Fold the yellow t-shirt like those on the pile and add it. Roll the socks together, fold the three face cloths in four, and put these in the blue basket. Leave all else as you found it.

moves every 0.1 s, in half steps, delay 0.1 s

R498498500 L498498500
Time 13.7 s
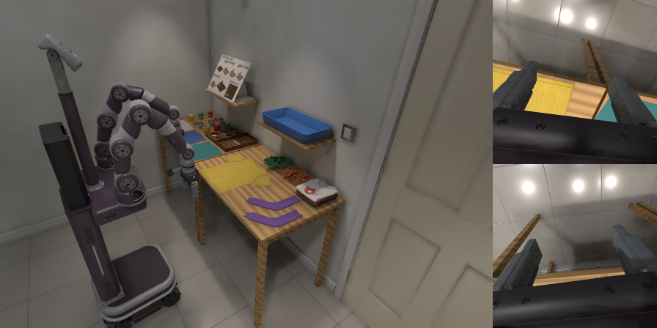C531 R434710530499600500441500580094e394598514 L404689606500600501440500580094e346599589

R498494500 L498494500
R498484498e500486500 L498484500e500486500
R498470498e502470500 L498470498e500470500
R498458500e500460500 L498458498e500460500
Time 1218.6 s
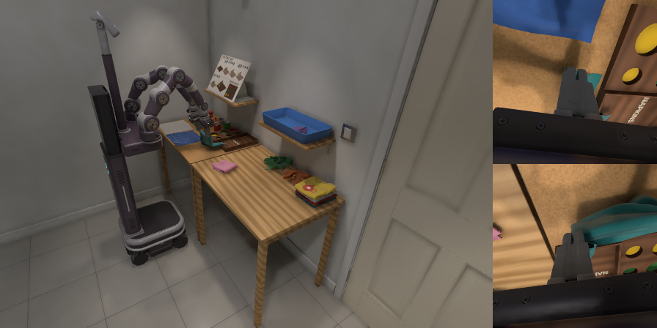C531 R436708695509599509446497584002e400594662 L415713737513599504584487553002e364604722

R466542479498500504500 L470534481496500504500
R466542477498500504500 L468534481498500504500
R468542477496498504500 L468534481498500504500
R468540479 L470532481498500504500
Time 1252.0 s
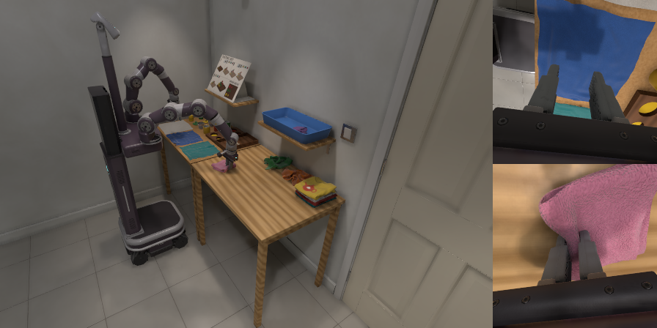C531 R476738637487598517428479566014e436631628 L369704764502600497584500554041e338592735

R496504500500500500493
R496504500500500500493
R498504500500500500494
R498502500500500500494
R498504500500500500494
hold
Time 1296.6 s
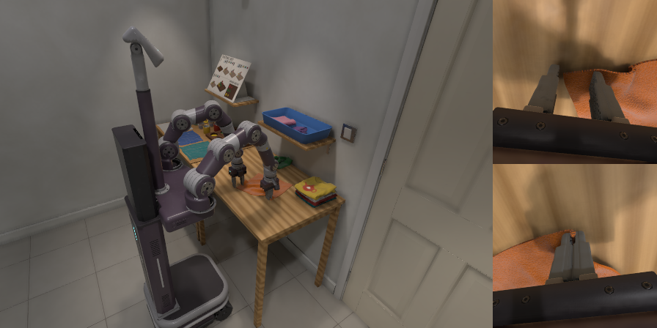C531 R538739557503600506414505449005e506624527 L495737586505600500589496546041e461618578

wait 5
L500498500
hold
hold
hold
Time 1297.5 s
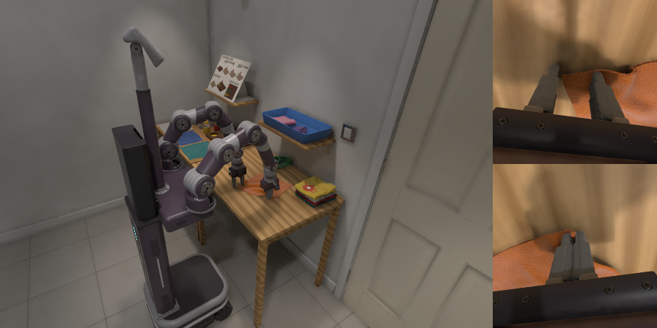C531 R538739557503600506414505449005e506624527 L495738587506600500589495546041e461618578

hold
L500500500
L500502500
L500502498
L498502498
L498502500
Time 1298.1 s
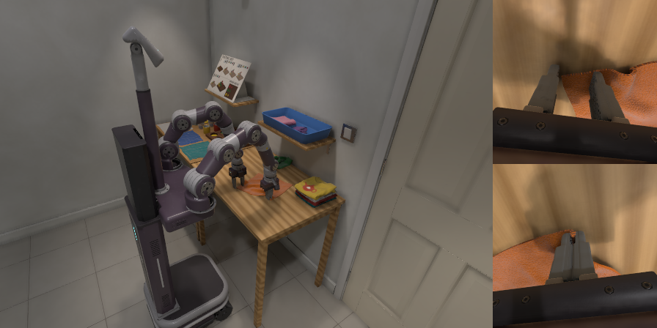C531 R538739557503600506414505449005e506624527 L495738587506600500589495546041e462619578

L500502500
L500502498
L500502498500500500497
hold
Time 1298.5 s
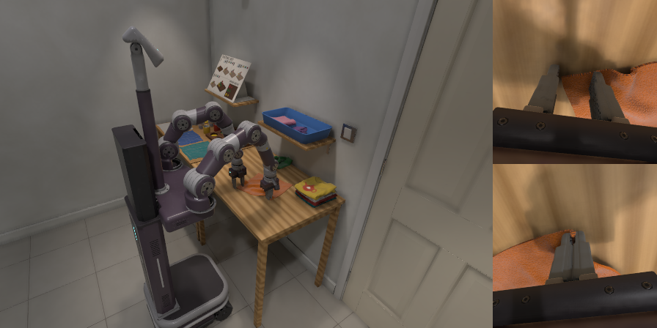C531 R538739557503600506414505449005e506624527 L495739587506600500589495546041e462619578

L498502498500500500496
hold
hold
hold
L498502498500500502497
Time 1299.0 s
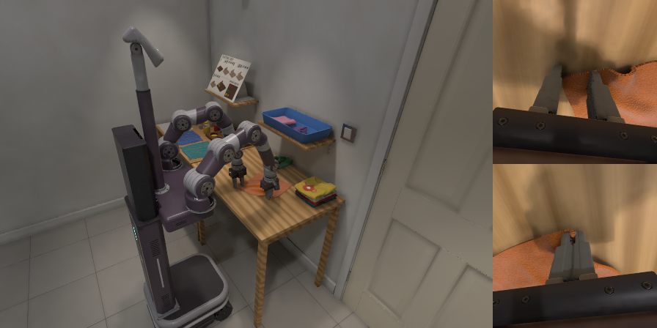C531 R538739557503600506414505449005e506624527 L495739587506600500589494546034e462619578

hold
hold
hold
L498502498498500500497
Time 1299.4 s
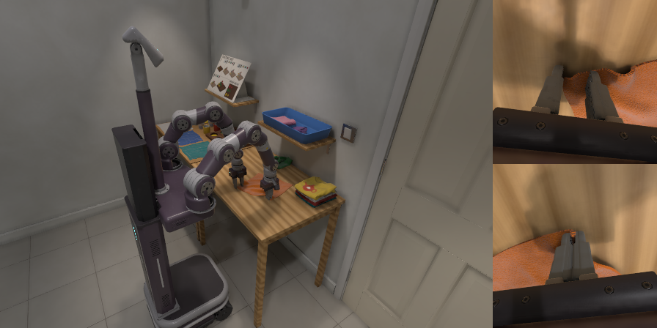C531 R538739557503600506414505449005e506624527 L495739587506600500589495546032e462619578

L498502498498500500497
hold
hold
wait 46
L496504498500500502496
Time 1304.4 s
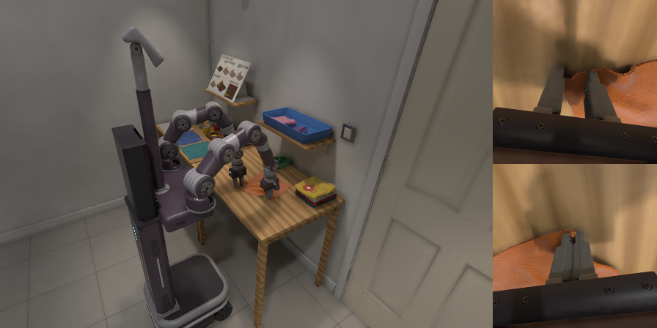C531 R538739557503600506414505449005e506624527 L495739587506600500589495546029e462619578

hold
L496502498
hold
L498502498500500500497
hold
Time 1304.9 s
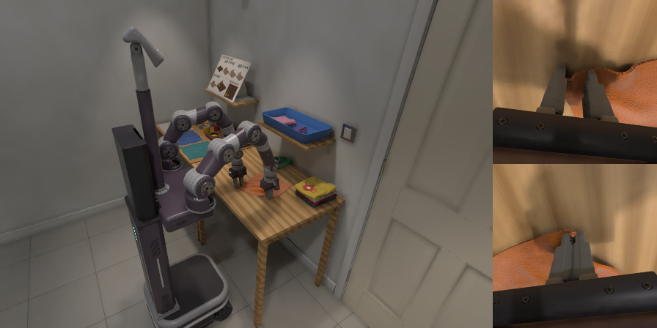C531 R538739557503600506414505449005e506624527 L495739587506600500589495546025e462619578

hold
hold
L498504498498500502497
hold
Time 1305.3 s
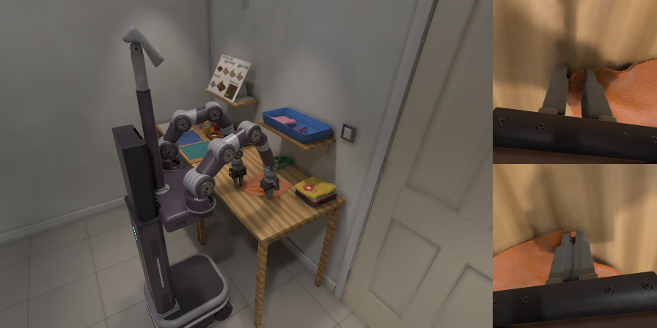C531 R538739557503600506414505449005e506624527 L495739587506600500589494546019e462619578

L496502498
L496502498500500500500
hold
hold
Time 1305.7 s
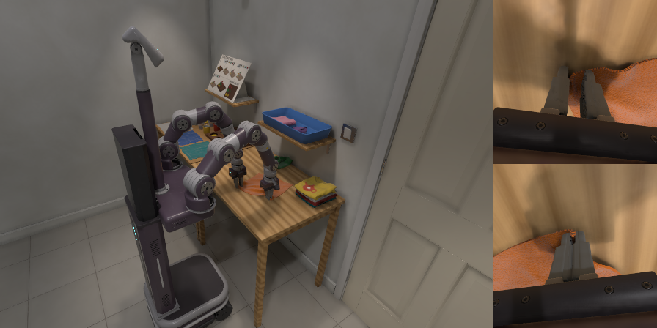C531 R538739557503600506414505449005e506624527 L495739587506600500589494546019e462619578

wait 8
L498504498
hold
hold
L496502498
hold
hold
hold
hold
hold
hold
hold
L498504500
hold
L498502498
hold
hold
hold
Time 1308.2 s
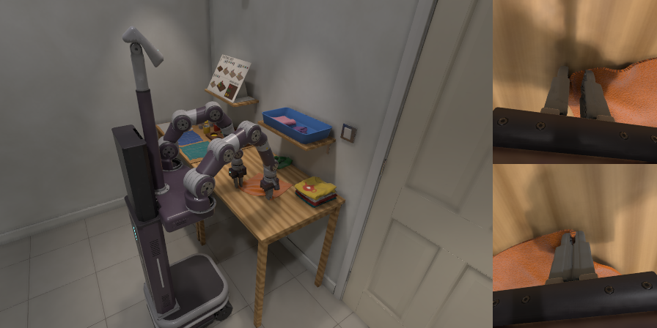C531 R538739557503600506414505449005e506624527 L495739587506600500589495546019e462619578

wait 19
L498502498500500502496
hold
hold
hold
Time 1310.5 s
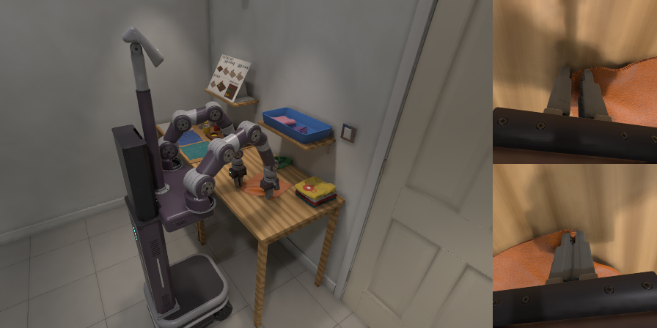C531 R538739557503600506414505449005e506624527 L495739587506600500589495546015e462619578

L496502498500500500497
hold
hold
hold
L498502500498500500497
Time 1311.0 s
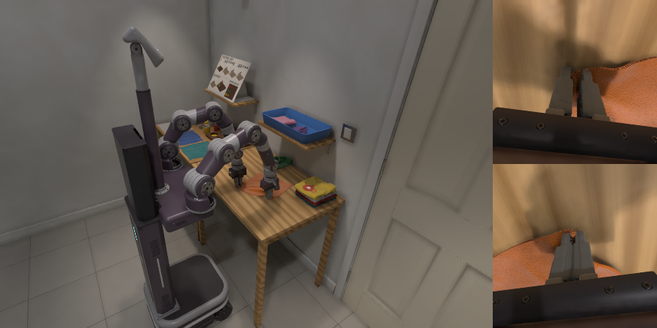C531 R538739557503600506414505449005e506624527 L495739587506600500589494546013e462619578

L498504500498500500497
L498504498500500502497
L498502498
hold
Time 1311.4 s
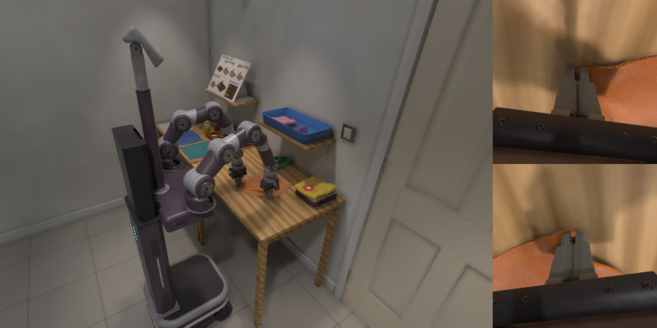C531 R538739557503600506414505449005e506624527 L495739587506600500589495546005e462619578

hold
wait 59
R489502493 L492496499
R479496488498500502500 L486490499498498500500
R464490481496498502500 L478482498498494502500
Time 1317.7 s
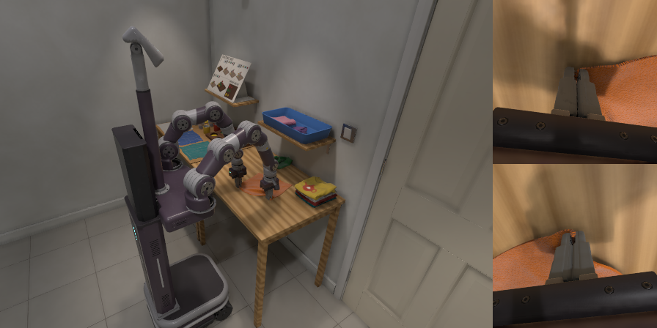C531 R537739557503600506414505449005e506624527 L495738587506600500589495546005e461619578

R454486479496498502500 L472478499498494502495
R447488475498498502500 L468484499498496502500
R447492475498498502500 L466492499498496502500
R447496475498498504500 L466496501498496502500
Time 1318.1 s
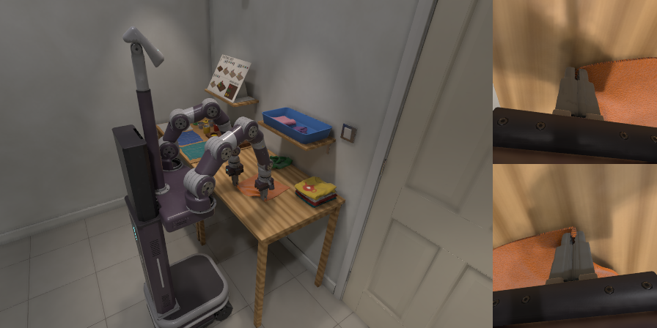C531 R528736552502600505415504448004e501619526 L489735587505600499587497549003e458615578

R447496475498498504500 L466496501498496502500
R447498475 L466498499
R447498477 L466500497500498502500
R447500475498498502500 L465500495
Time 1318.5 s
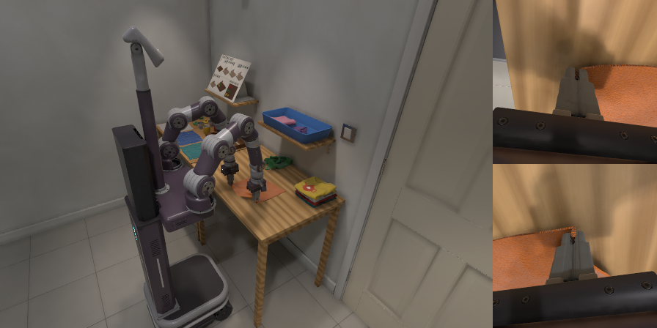C531 R517736547500600504415502447004e497614525 L482734587504600497586498552003e455613579

R449502475 L467502495498498502500
R447504473498500502500 L467504493498496504500
R451504475498500502500 L469504493
R462504480 L475504494
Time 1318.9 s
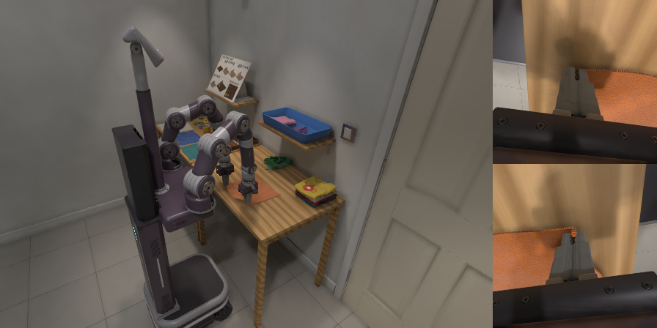C531 R506736542499600503416501447004e492612525 L475735586502600497585500553003e452612580

R475504486 L481502496
R487502493
R496500498500500502500
hold
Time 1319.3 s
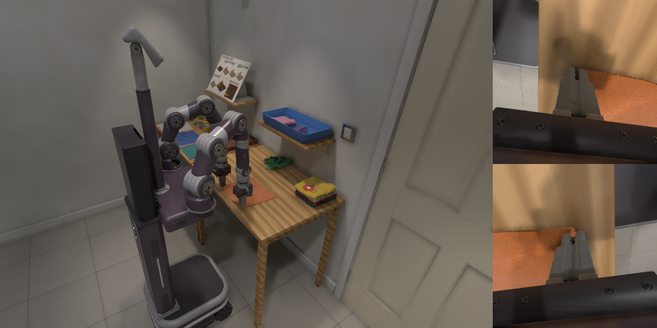C531 R500737539499600503416500446004e490612525 L471735585502600497585500553003e451612580

hold
R500486500 L500490500
R502472500 L502476502
R508458503 L508460503
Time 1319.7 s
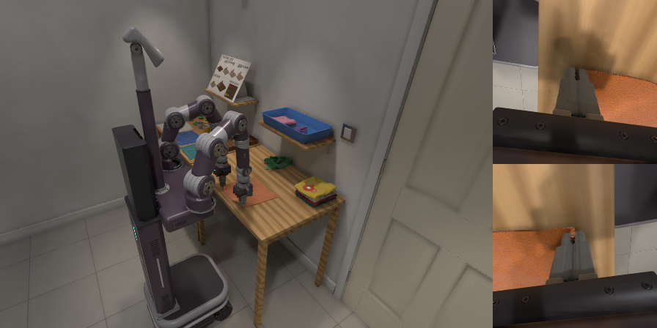C531 R500736539498600503415500447004e490611524 L472735585502600497585500553003e451611579

R517448508 L517450506498498500500
R527446513 L527448513
R536452519 L536452521
R542462522 L545462524
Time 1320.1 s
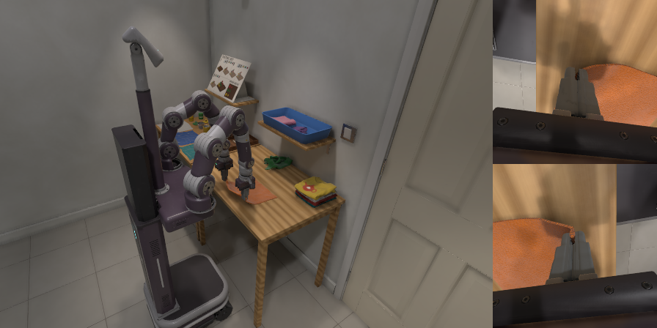C531 R504726541498600503415500447004e487604520 L475725587502600496584500554003e447605578

R549470525 L551472525
R553478527 L553480527
R555486529 L555486529
R555496529 L555496529
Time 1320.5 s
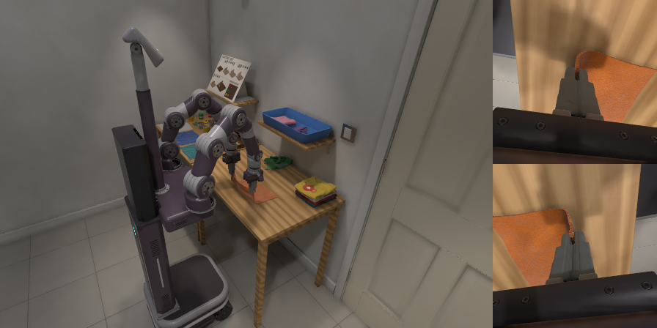C531 R515719547498600503415499447004e490603518 L486718593501600496584501554003e448604580

R555504529 L555504529
R553512527 L555512527
R551520525 L553520527
R547530523 L547532523
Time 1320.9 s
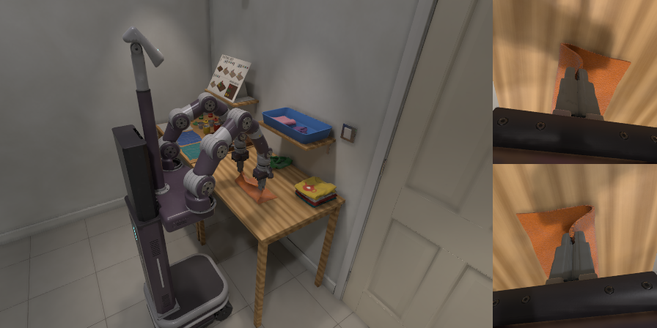C531 R527720553497600502416499447004e496609521 L498719599501600496584501554003e455610583

R542540522 L540540522
R532548517 L532548517
R521552510 L523552512
R511544505 L511544505
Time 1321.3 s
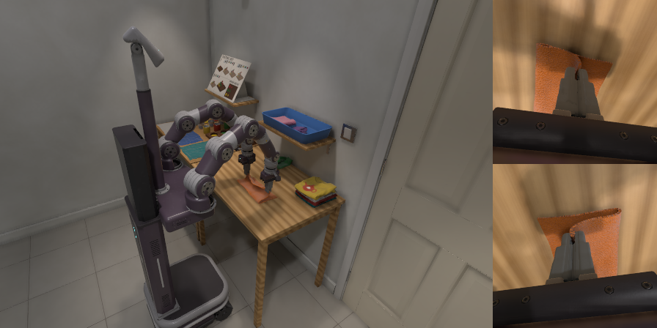C531 R536729558497600502416499446004e503619526 L508728604501600496584501554003e463620587

R504530502 L502530502
R500514500 L500514500
hold
hold
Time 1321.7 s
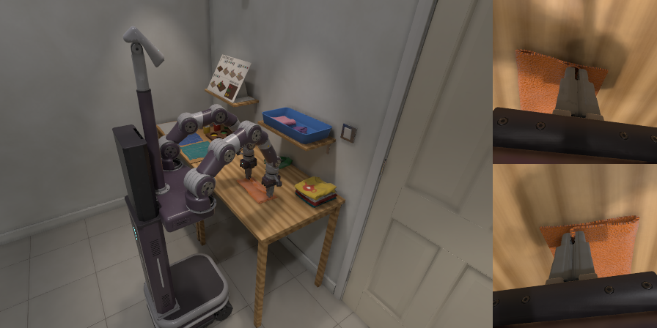C531 R538736559498600503415500447004e506624528 L510735605502600497584500554003e466626588

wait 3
R498496500
hold
hold
R498498498
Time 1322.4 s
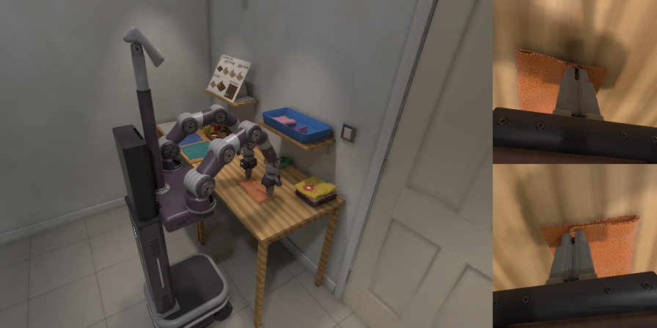C531 R538736559498600503415500447004e506624528 L510735605502600497584500554003e466626588

hold
R500498498 L496498496
R502498500 L493494495
R504498502 L491494495502500500500
R504500502 L491500495
R504502502500498500510 L494502497500500500510
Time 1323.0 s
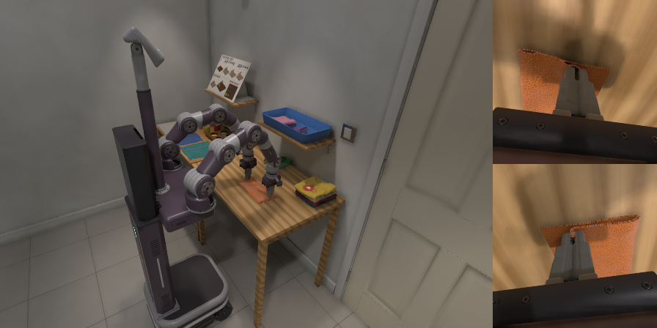C531 R539736559498600503415500447004e506625528 L509734605502600497584500554003e465625588

R504500502500498500507 L500500500500500500508
R506498503500500500515 L506498503500500500516
R509498505 L509498505
R509500505500500500511 L509498505500500500517
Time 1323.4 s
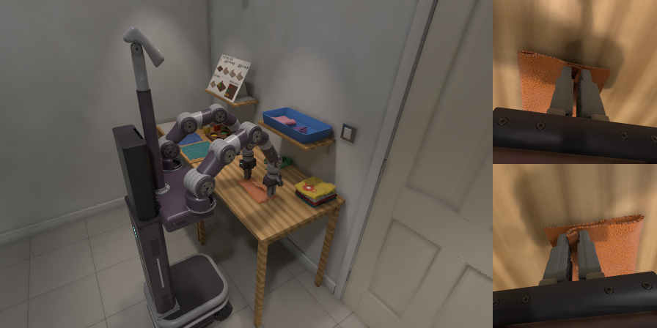C531 R540736560498600503416500446023e507626528 L509735605502600497584500554017e465625588

R509498505 L509498505
R509498505502500498509 L509498507500500500509
R509498505 L509498505
R507496505500500500500 L506496503
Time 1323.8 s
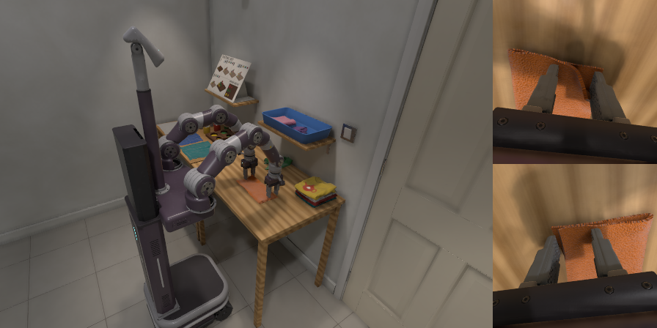C531 R543736561498600503416500446043e508627528 L511735606502600497584500554043e466627589

R504490504 L506490503
R504484504 L506484503
R506478503 L507478505
R506470503 L507470505
